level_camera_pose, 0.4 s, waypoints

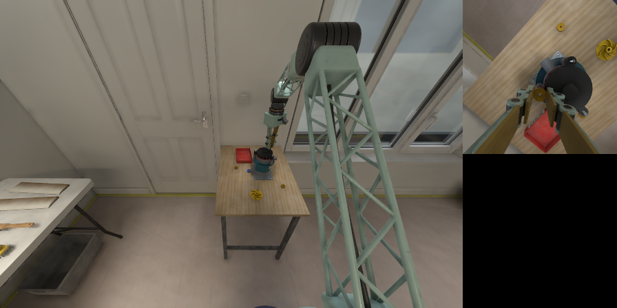R 273 614 897, 0 100 0, -81 0 -58, 27. Base. Camera 830, 0 61 79, 100 0 0
R568654474500600500419500442027 B500500500

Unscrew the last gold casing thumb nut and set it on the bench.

R568654474500600500474500403018
